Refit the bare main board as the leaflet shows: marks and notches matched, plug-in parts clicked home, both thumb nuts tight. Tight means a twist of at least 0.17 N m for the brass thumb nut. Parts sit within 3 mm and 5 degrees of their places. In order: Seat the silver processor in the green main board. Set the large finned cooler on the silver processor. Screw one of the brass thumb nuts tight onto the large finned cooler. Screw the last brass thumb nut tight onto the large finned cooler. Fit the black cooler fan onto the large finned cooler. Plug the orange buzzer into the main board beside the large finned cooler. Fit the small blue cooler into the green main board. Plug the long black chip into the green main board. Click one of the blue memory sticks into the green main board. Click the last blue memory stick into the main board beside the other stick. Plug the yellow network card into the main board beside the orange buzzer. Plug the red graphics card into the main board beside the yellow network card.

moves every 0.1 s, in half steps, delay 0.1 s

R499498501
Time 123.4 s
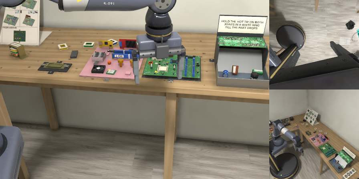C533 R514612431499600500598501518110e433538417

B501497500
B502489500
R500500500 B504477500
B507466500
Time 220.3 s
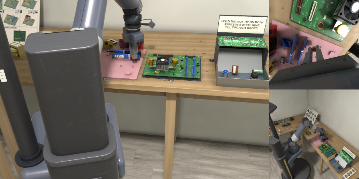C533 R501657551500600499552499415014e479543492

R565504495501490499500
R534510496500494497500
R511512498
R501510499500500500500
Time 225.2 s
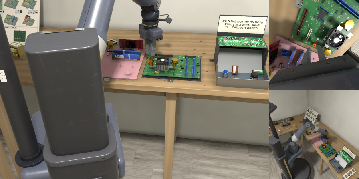C533 R513651550500600499559499419023e482542489

R473484533500470500500
R454496557500448500500
R438508577500430500500
R430518587500420500516
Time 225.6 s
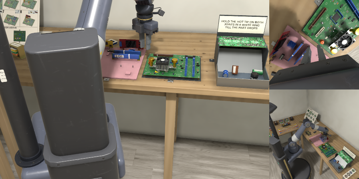C533 R504649562500600499584499445023e478545495

R432534583500424500500
R441544572501432501500
R462538548501454501500
R480522523500476500500
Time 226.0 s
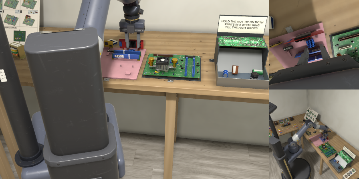C533 R492658577500600499600500491039e474556507

R493506507
R499500501
hold
hold
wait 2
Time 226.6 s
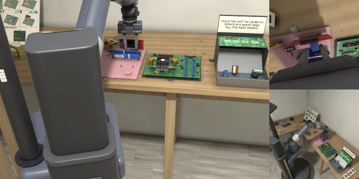C533 R491659578500600499600500494039e474557508

hold
R502498496
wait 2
R501500499
R501508499501504501500
R500516497501508501500
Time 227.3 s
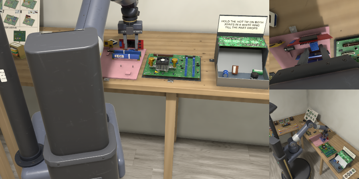C533 R491659578500600499600500494039e474557508

R500520497
R500520497
R501514499
R500506500
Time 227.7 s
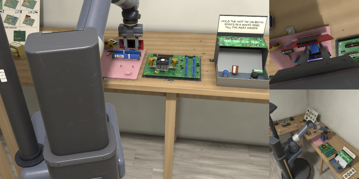C533 R491663578500600499600500491039e474559509

hold
R499500499
R500500497500500500479
R500498497
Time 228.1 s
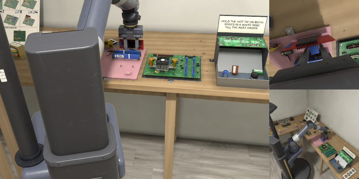C533 R491664578500600499600500491039e474559510

hold
hold
hold
hold
R500486497
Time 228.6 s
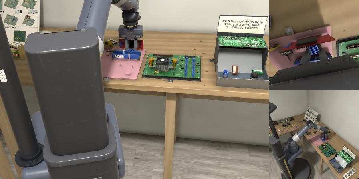C533 R491664578500600499600500491029e474559509

R500472497501502499500
R509456495501508499500
R522446488500520500500
R551458473499548501500
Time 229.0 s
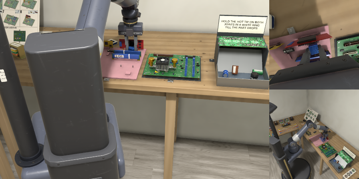C533 R492657577500600500599500486029e475555506

R577482457500574500500
R593496448500590500500
R599496446500596500500
R604498445499598499500
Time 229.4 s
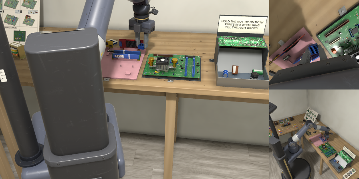C533 R509653568500600500576500435029e484552500

R601500445499596499500
R599500446500598500500
R593502451500590500500
R574512460499570499500
